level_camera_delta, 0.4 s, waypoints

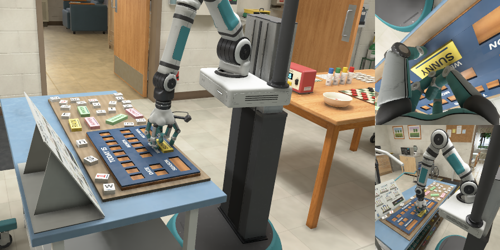R -58 639 1391, -1 100 0, -89 -1 -46, 50, tips 0 -47 146, -20 7 93, 15 22 147, -15 21 146, 13 4 122. Base. Camera 684, 3 37 93, 100 -7 0

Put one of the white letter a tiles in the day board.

R481476522500515500501t500500500i500500500m500499500r500500500l501501498 B500500500
